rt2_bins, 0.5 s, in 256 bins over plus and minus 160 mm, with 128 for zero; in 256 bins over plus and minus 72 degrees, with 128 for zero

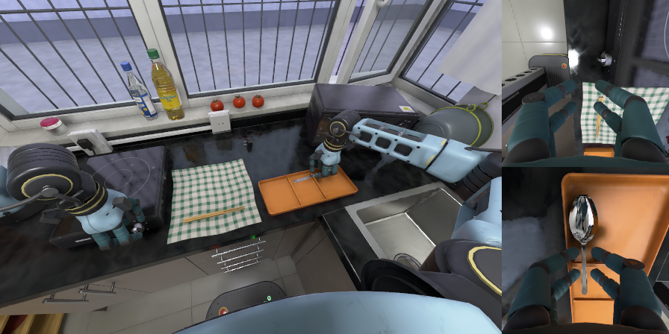R 458 -377 38, 1 1 -100, -100 -6 -1, 15, tips 19 -16 131, 19 16 130, -19 15 131, -19 -16 131. L 343 230 140, 0 0 -100, 100 0 0, 26, tips 19 21 131, 19 -21 131, -19 -21 131, -19 21 131. Base. Head -14 50. Camera 128 -19 551, 62 -16 -77, -24 -97 0

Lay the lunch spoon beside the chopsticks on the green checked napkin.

0 120 127 121 132 128 127 220 128 127 129 128 129 129 128 129 129 128 127 129 128 128 128 128 128 128 196 128 128 128 128 128 128 128 128 128 128 128 128 128 128 128 128 128
